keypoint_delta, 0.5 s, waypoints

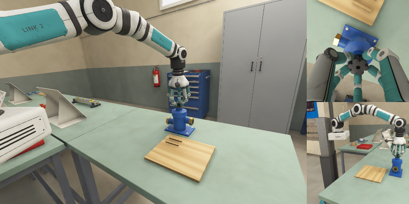R 122 247 746, 0 100 1, -40 -1 92, 40, tips 0 -27 147, 28 -9 147, 18 24 147, -16 22 147, -24 -7 147. Base. Camera 418, -2 30 95, 100 8 0

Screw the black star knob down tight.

R500500500455501522546501476t500527483i463513474m475466473r522470474l536510473 B500500500
